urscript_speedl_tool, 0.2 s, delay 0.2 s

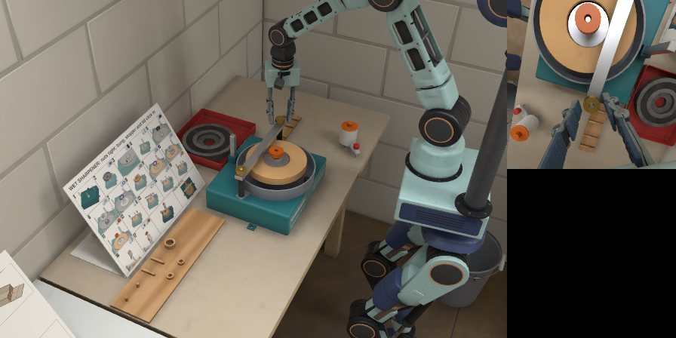R 88 1056 1504, 0 100 0, -99 0 -12, 42. Base. Camera 2032, 0 64 76, 100 -1 0

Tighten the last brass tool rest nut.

speedl(in_tool([0.000, 0.000, 0.000, 0.01, 0.00, 0.00]), a=5)
rq_move(255)
set_base([0.000, 0.000, 0.00])
